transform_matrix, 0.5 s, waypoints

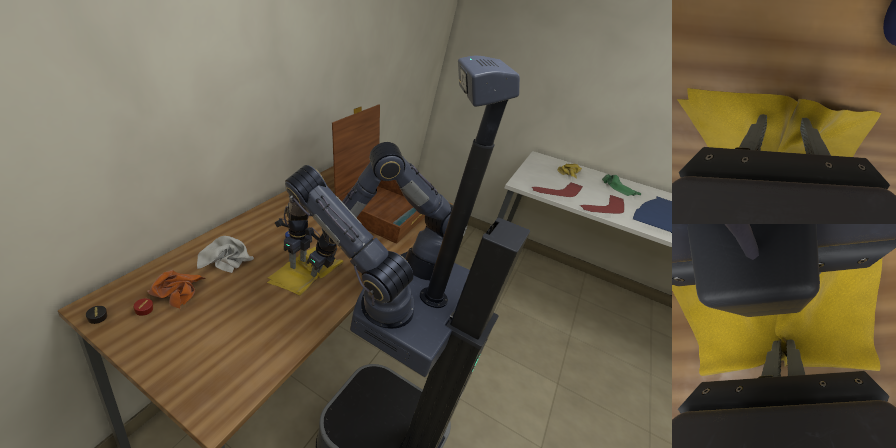R 403 56 16, 24 0 -97, 0 -100 0, 8. L 486 58 19, -7 0 -100, 1 -100 0, 48. Base. Camera -261 1013 1006, 44 -71 -55, -80 -59 11
right matrix: 0.970 0.005 0.242 0.403 0.005 -1.000 -0.003 0.056 0.242 0.004 -0.970 0.016; gripper: 0.008
left matrix: 0.997 0.006 -0.074 0.486 0.007 -1.000 0.003 0.058 -0.074 -0.003 -0.997 0.019; gripper: 0.048
base: 0.000 0.000 0.000

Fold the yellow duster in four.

right matrix: 0.970 0.008 0.242 0.401 0.007 -1.000 0.004 0.056 0.242 -0.002 -0.970 0.012; gripper: 0.004
left matrix: 0.997 0.004 -0.074 0.486 0.004 -1.000 0.005 0.057 -0.074 -0.005 -0.997 0.016
